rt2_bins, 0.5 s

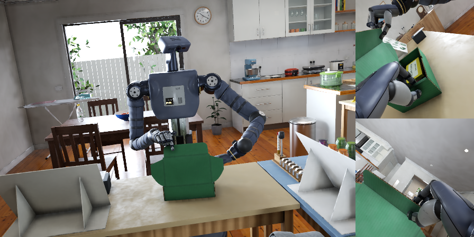R 506 -8 233, 77 34 -55, 50 22 84, 2, tips 15 31 125, 17 51 125, 6 44 74, -10 40 66, -21 39 60. L 453 171 62, 3 -34 -94, -7 94 -34, 0, tips 15 -37 124, 16 -57 126, 6 -43 73, -10 -40 65, -21 -39 59. Base. Camera 1801 112 659, -98 -6 -21, -4 99 -9

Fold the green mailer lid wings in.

0 128 128 119 128 128 128 255 131 148 118 132 108 117 128 129 125 128 128 124 129 129 124 128 128 128 128 128 128 255 129 121 124 130 134 123 128 128 125 128 128 125 129 128 126 128 128 128
